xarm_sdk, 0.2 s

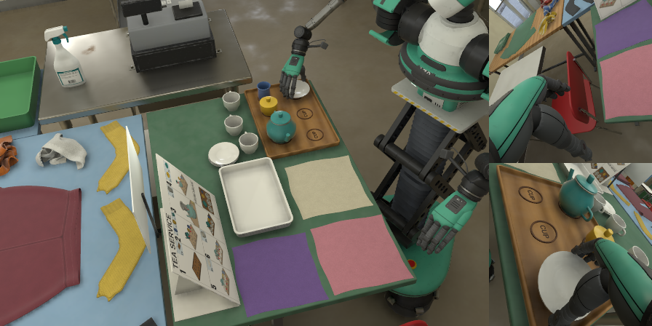R 153 -533 39, 2 11 -99, 92 40 6, 96, tips 15 -16 121, 21 107 124, 4 108 125, -12 105 122, -28 101 104. L 400 331 214, 0 1 -100, -100 0 0, 96, tips 15 12 123, 21 -106 124, 4 -106 125, -13 -107 122, -28 -104 102. Base. Camera 1158 661 1282, -35 -58 -73, -81 58 -7
right.set_servo_cartesian([152.9, -532.8, 39.4, 176.4, -5.4, 113.8])
right.set_gripper_position(850)
right.move_thumb(15.2, -16.2, 120.7)
right.move_index(20.7, 106.8, 123.8)
right.move_middle(3.8, 107.8, 124.9)
right.move_ring(-12.4, 105.1, 121.8)
right.move_little(-28.4, 100.8, 103.6)
left.set_servo_cartesian([399.7, 331.0, 213.9, -179.8, 0.4, -90.1])
left.set_gripper_position(850)
left.move_thumb(15.1, 12.0, 123.1)
left.move_index(21.1, -105.7, 124.2)
left.move_middle(4.0, -106.2, 125.3)
left.move_ring(-12.5, -106.9, 121.6)
left.move_little(-28.1, -104.4, 102.2)
base.move(0.0, 0.0, 0.0)

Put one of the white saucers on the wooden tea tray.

right.set_servo_cartesian([152.9, -532.8, 38.6, 176.4, -5.4, 113.8])
right.set_gripper_position(826)
right.move_thumb(13.6, -11.9, 121.7)
right.move_index(20.9, 103.7, 124.4)
right.move_middle(4.6, 104.6, 125.0)
right.move_ring(-11.9, 102.4, 122.5)
left.set_servo_cartesian([399.5, 331.2, 214.0, -179.8, 0.4, -90.1])
base.move(0.0, 0.1, 0.0)
